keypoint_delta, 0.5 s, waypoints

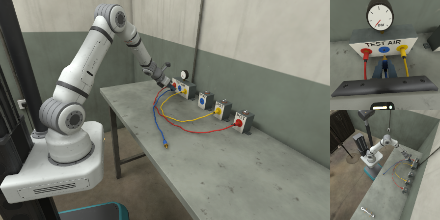R 70 440 1120, 64 67 38, 52 0 -86, 14. Base. Camera 494, 2 47 88, 100 -5 0

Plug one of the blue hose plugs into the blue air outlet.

R519500510504502489490502514 B500500500
